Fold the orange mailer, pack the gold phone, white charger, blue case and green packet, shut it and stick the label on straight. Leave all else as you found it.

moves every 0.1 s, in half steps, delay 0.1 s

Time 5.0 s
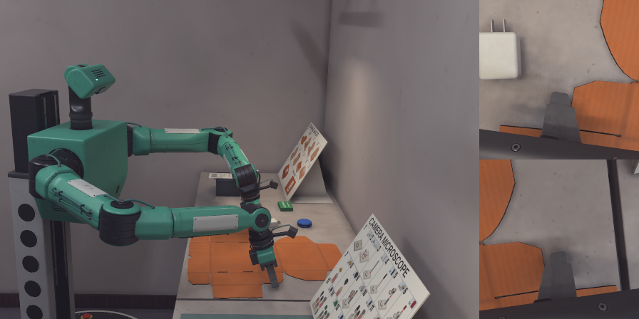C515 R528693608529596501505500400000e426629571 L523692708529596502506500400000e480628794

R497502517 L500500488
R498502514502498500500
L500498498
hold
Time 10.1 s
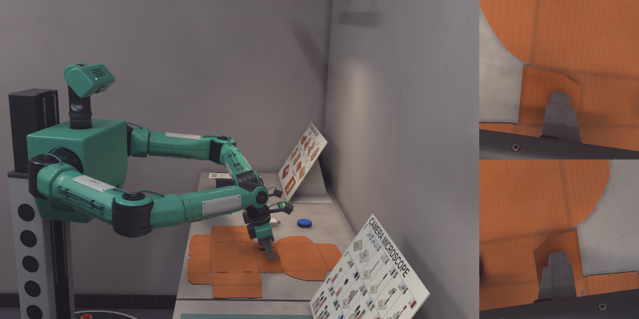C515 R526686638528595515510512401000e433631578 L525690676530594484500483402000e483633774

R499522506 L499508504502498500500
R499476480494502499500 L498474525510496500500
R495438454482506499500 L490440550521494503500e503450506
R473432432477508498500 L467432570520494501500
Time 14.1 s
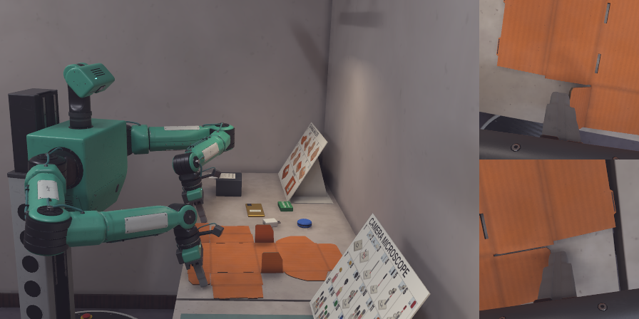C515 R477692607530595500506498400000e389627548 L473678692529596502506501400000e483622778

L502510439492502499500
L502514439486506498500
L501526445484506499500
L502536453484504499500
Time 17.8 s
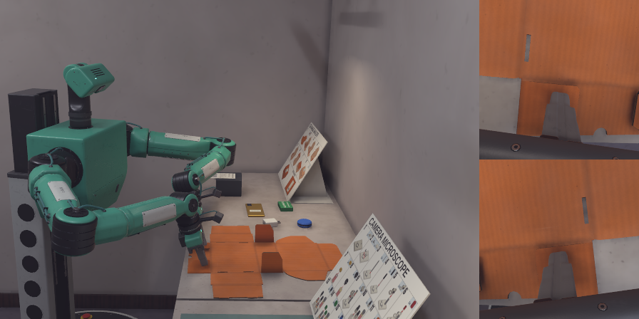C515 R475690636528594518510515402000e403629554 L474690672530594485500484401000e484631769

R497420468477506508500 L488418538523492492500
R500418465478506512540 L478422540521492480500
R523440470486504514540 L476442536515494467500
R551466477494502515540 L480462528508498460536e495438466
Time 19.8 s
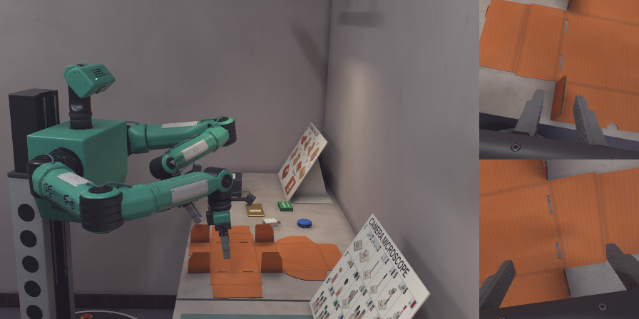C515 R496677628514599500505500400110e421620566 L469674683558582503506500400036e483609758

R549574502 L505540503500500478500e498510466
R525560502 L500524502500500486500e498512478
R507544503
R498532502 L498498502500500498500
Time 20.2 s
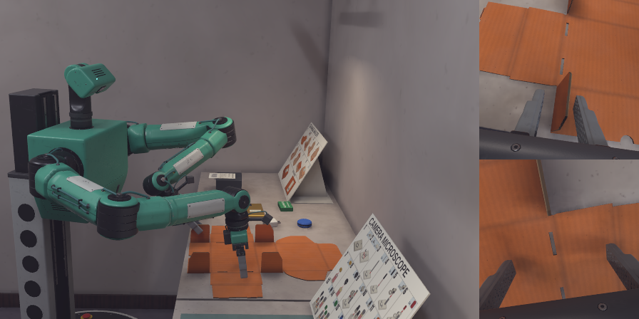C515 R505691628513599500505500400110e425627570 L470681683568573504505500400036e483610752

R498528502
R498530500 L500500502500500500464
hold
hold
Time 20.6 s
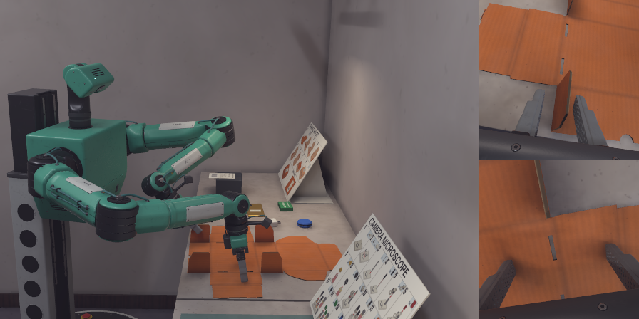C515 R505692628515599501505500400109e425627570 L470680683569573504505500400015e483610752

hold
hold
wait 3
L504500499
hold
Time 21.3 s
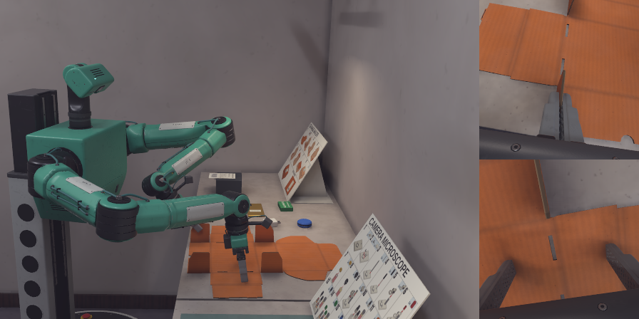C515 R505692628514599501505500400109e425627570 L470680683568573504506500400002e483610752

L504500499500500500500
hold
hold
R498532500 L504500499500500500505
hold
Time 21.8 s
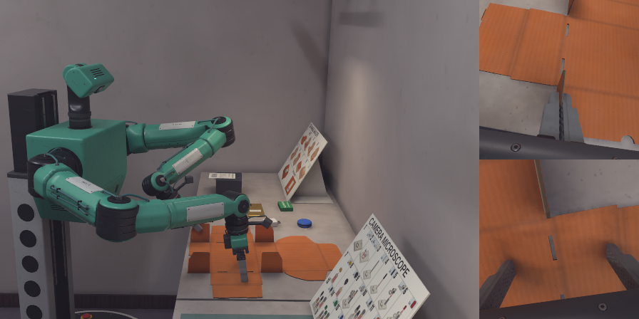C515 R505692628514599501505500400109e425627570 L470680683568573504506501400002e483610752

L510496500498500512500
L516492501496500525500
L525490502496500535500
L529490501496500539500
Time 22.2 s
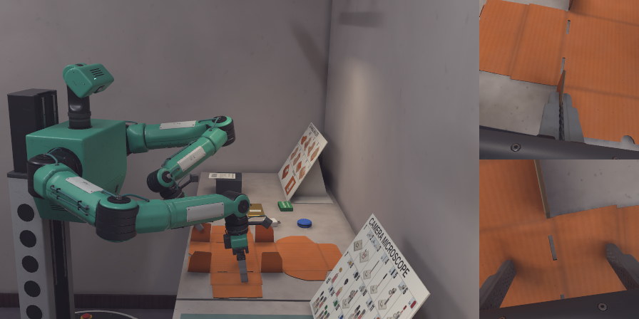C515 R505692628514599501505500400109e425627570 L472679683557582504506500400003e483611762

L531492501497500541500e502512561
L530494499497500541500e500512549
L532498499497500541500
L532500499496498537500
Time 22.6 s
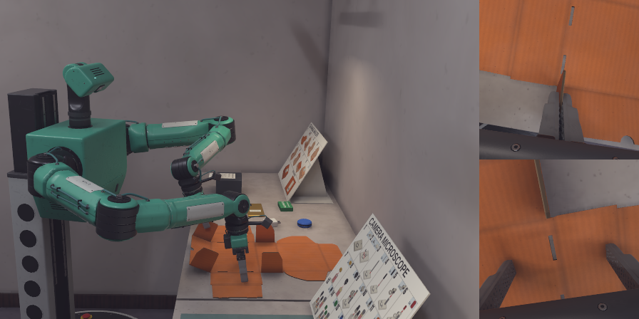C515 R505692628515599501504500400109e425627570 L477678684527596503505501400003e484614772

L536508500496498525500
L540516499496498515500
L540526499498498511500
L538534498497498509500
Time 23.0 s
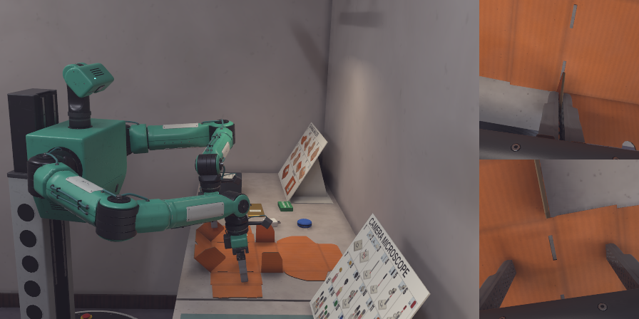C515 R505692628515599501504500400109e425627570 L484679684507600501505501400003e484618776

L532540497497498509500
L528542497497500509500
L520542497497498509500
L516542497497498507500
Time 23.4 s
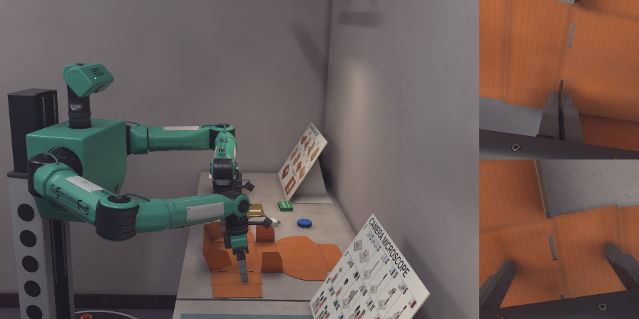C515 R505692628514599501504500400109e425627570 L491684685500600501505501400003e484623776

L512540496497498505500
L508536497
L504528497
hold
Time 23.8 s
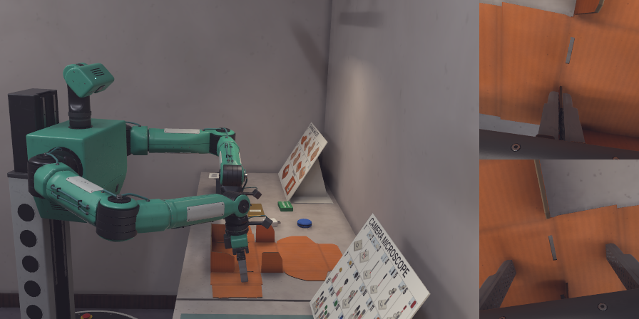C515 R505692628514599501504500400109e425627570 L494688685496600501505501400003e484626776

L497518496
L497518496500500500500
hold
R498534500500498500500 L497518496500500500490
R498534500498498490500
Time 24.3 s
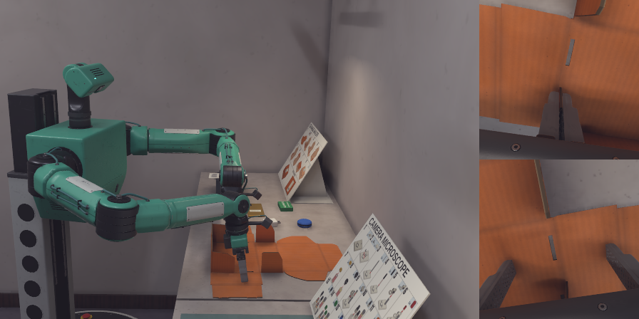C515 R505692628515599501504500400109e425627570 L494688685497600501505501400002e484626776

R498534500500498478500
R496534501500498474500
R496536499500498474500
R496536501500500474500
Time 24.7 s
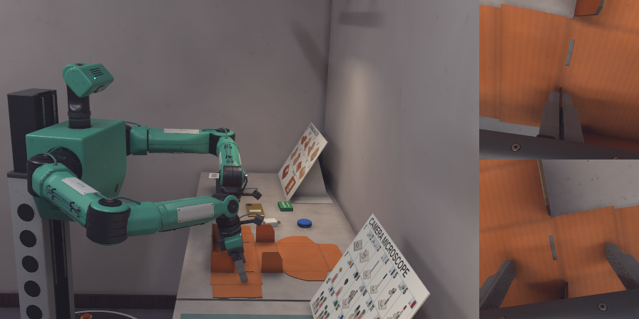C515 R505692628534594502505500400109e419629564 L494688685497600501505501400002e484626776

R498538500500500474500
R498538498500500476500
R498538498500500478500 L497518496498498500534
hold
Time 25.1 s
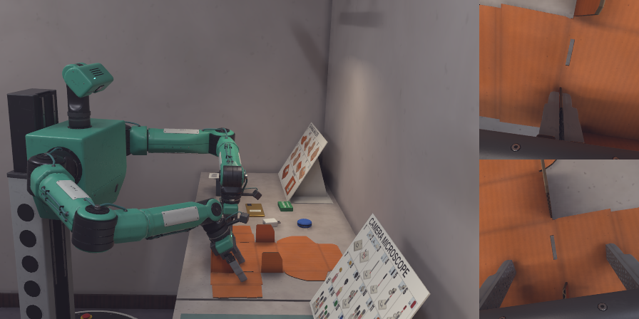C515 R505691628554584503505500400110e412632560 L494688685497600500505501400006e484626776

R498540500
R498540500498500500500
L504496499
L531490501e501490494
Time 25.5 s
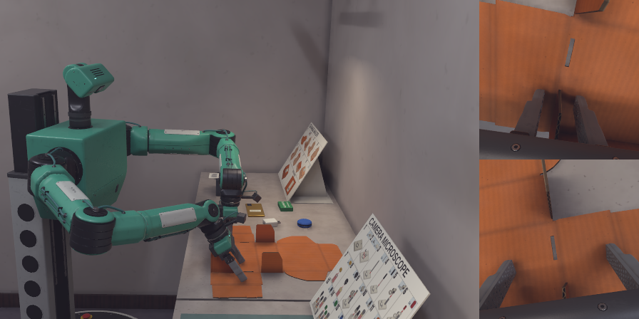C515 R505691628554584503505500400110e412632560 L494690684497600500506500400036e484627776

L559482502500502500500e501486494
L573478502e502484488
L573480502
L574478504
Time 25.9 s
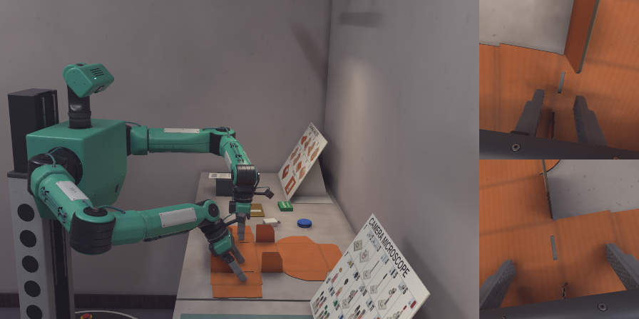C515 R505691628554584503505500400110e412632560 L508686685496600500505500400036e484624773

L574478504
L574480504
L567482503
L543490501500502498500
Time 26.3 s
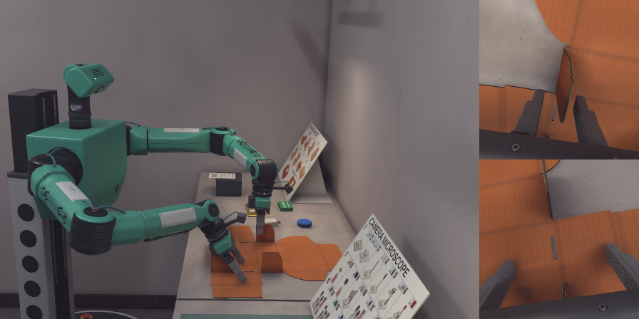C515 R505691628554584503505500400110e412632560 L523681686496600500505500400036e484623769

L514498500
hold
L500500500500500500464
hold
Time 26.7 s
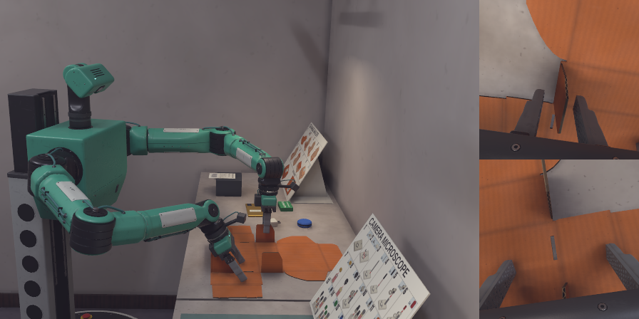C515 R505691628554584503505500400110e412632560 L525681686497600500504500400026e484623768

hold
hold
L501502496500500500500
hold
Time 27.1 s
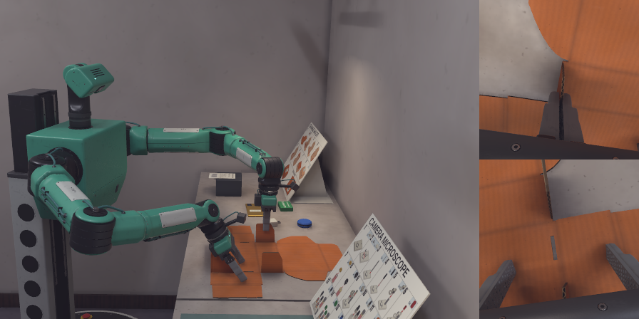C515 R505691628554584503505500400110e412632560 L525681687497600501505501400002e484622768

hold
hold
L502502498498500500505
L499502496498500498500
L495498497496500490500
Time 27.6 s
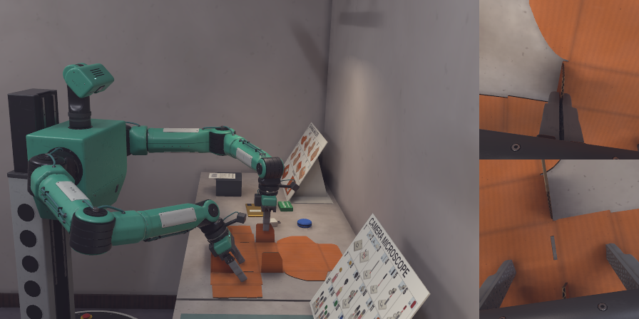C515 R505691628554584503505500400110e412632560 L525681687497600501505502400002e484622768

L489492496499500480500e498480523
L481490497499500472500
L475488496499500470500
L471490495499500472500
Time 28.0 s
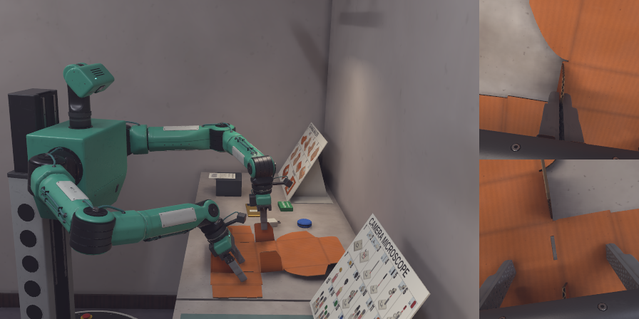C515 R505691628554584503505500400110e412632560 L523679687515599502506501400002e484618773

L466490493499502472500
R498540498 L465494494499502472500
L464498492498502474500
L462506492499502482500
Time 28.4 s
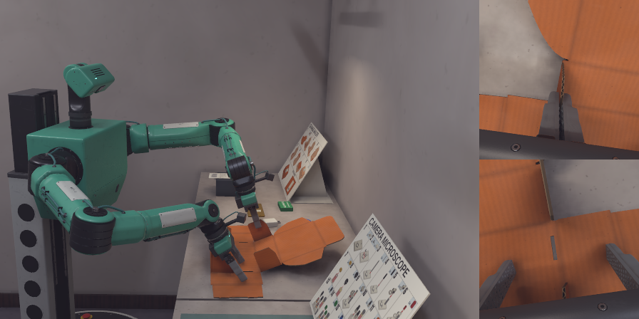C515 R505691628554584504506500400110e412632559 L518678687538592503506501400002e483614775

L458514491498504490500e500496498
L456524491499504496500e501504494
L456534493499502496500
L464540492497502496505
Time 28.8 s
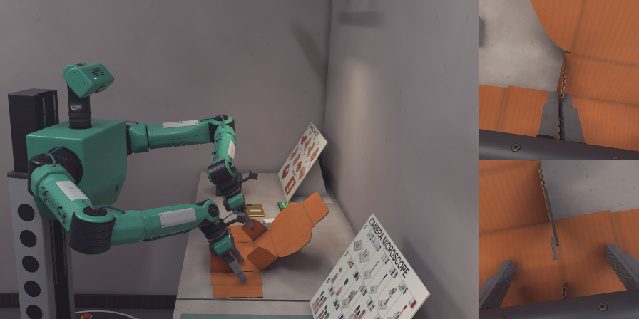C515 R505691628554584504506500400110e412632560 L510679686549587504507501400003e483613774

L470544493497504496500
R498536498 L479544493497504496500
R498530498 L485540494498504498500
R498526498 L489536494498504500500
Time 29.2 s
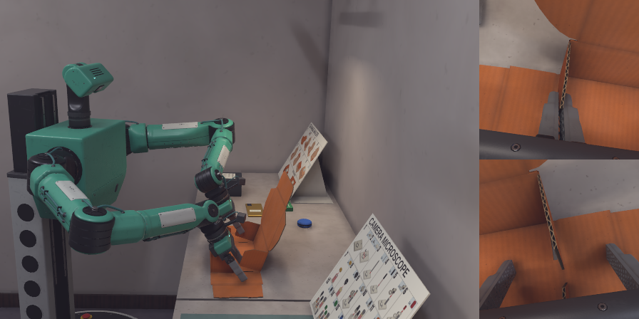C515 R505691628554584504506500400110e412632560 L504684686554584504507501400003e484617772

R498522498 L491532495498504500500
L495526497
hold
L501510496498502502500
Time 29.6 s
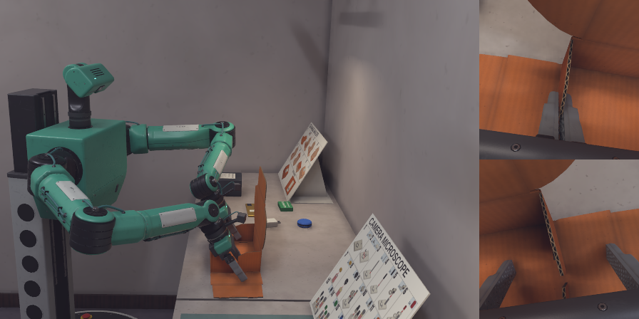C515 R505691628554584503506500400110e412631560 L503688685555583504506501400003e484618772

L502510498
hold
R498522498500504498460 L502510498498502502490
R498522498500504498460
